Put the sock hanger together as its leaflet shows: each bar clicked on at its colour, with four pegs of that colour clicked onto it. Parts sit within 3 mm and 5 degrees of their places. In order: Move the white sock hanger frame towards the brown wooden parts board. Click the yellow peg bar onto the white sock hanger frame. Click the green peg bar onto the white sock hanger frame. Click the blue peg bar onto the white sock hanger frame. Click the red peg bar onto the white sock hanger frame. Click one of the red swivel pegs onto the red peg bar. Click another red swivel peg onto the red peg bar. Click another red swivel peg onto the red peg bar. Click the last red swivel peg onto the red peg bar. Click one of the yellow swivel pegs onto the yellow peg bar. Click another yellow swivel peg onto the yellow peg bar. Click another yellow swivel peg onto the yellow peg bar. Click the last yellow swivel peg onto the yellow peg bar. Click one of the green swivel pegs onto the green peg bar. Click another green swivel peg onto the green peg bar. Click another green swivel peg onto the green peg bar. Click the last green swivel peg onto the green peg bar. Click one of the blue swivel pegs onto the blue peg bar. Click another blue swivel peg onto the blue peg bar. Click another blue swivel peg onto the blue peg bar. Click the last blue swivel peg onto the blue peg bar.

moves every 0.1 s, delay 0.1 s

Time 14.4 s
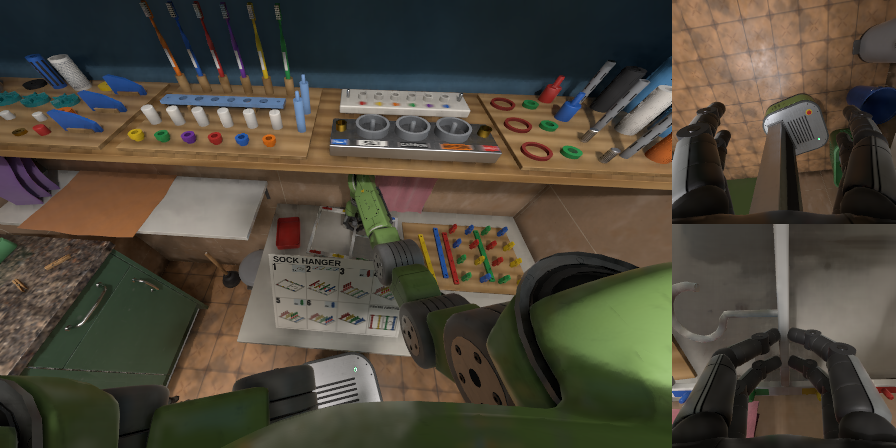C554 R519685381500600501402500519006t518490646i518511645m482511645r482490645e534616305 L389692220500600500523500597126t518574647i518426647m482426647r482574647e464623234 E488554

hold
hold
hold
R500494499499500500500e499492504 Le500501500
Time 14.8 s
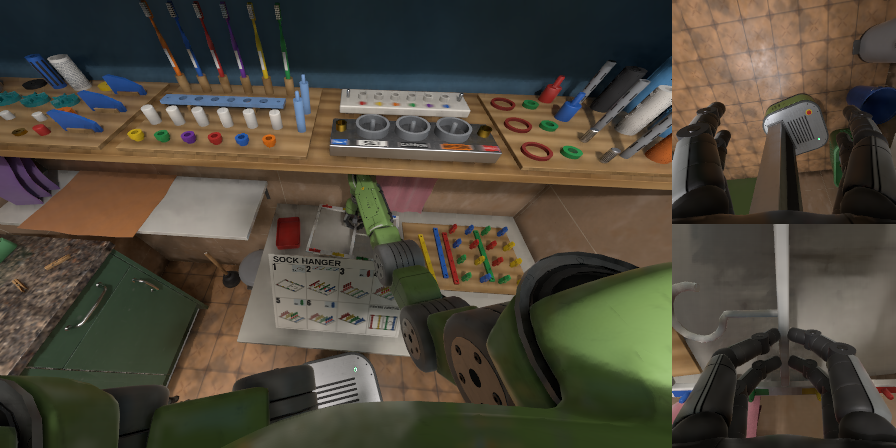C554 R519682380500600500402500519006t518490646i518511645m482511645r482490645e534615304 L389692220500600500523500597126t518574647i518426647m482426647r482574647e464623234 E488554

R500490499498500500500
R500488500497500501500
R500490499497500501500
R501492500
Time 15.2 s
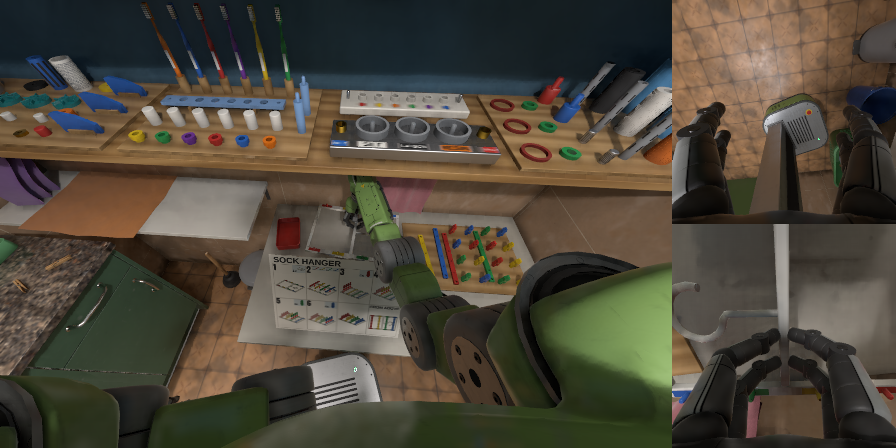C554 R519680380499600498402500519006t518490646i518511645m482511645r482490645e534613306 L389692220500600500523500597126t518574647i518426647m482426647r482574647e464624234 E488554

hold
hold
R500498498
hold
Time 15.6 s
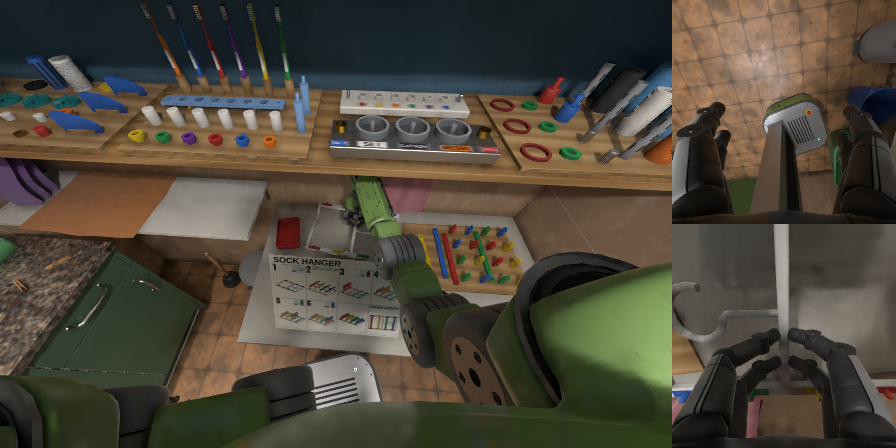C554 R519678380499600497402500519006t518490646i518511645m482511645r482490645e534612306 L389692220500600500523500597126t518574647i518426647m482426647r482574647e464624234 E488554

hold
B496493500
B490481499
B483468498
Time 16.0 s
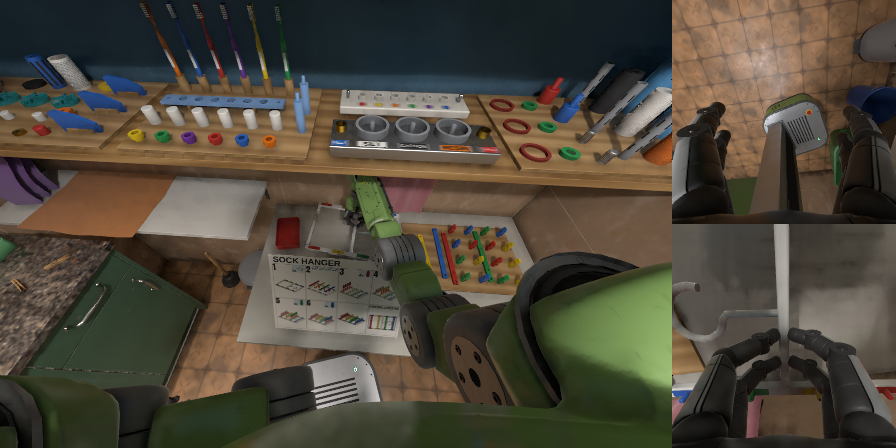C554 R520678380500600497402500519006t518490646i518511645m482511645r482490645e535612306 L390693219501600500523500597126t518574647i518426647m482426647r482574647e465624234 E488554

B477458497
B472450496
Rr500530483 B471447496
B472448497
